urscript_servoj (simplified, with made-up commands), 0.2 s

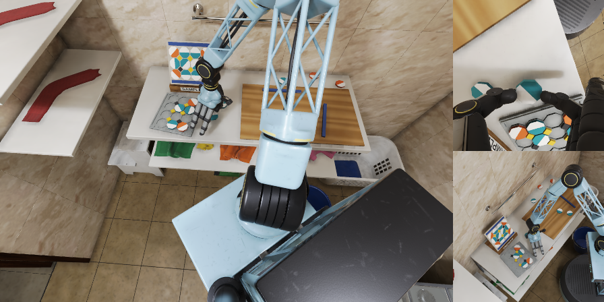R joints 45 43 37 123 -47 31 -84, 571 -128 46, -2 4 -100, -36 93 4, 41, tips 0 -33 158, 30 117 164, 0 31 161, -30 112 167. Torso joints 540. Camera -6 168 853, 40 -26 -88, -55 -84 0
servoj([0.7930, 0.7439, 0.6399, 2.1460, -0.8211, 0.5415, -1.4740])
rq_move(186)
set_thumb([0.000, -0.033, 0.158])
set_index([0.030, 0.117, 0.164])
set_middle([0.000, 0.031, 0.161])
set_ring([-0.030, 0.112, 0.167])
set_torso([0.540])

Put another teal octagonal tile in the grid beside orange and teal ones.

servoj([0.7326, 0.7725, 0.6626, 2.0215, -0.7274, 0.6234, -1.4101])
rq_move(211)
set_thumb([0.000, -0.031, 0.157])
set_index([0.030, 0.121, 0.161])
set_middle([0.000, 0.028, 0.159])
set_ring([-0.030, 0.120, 0.161])
